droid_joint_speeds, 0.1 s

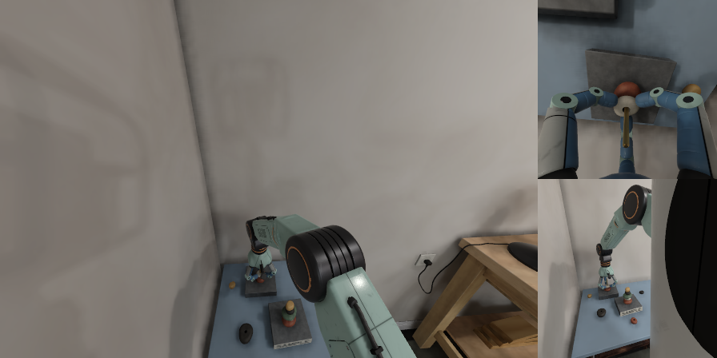R joints -23 48 70 -5 53 -46, 558 246 852, 2 0 -100, 32 95 1, 28, tips 0 -23 132, 19 10 132, -19 10 132. Torso joints 256. Base. Camera 66 210 1535, 90 0 -44, 0 -100 0

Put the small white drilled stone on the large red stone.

[0.00, -0.01, 0.00, 0.00, 0.01, 0.00, 0.75, 0.000, -0.028, 0.002, 0.021, 0.011, 0.002, -0.023, 0.012, 0.003, 0.000, 0.000, 0.000, 0.00]
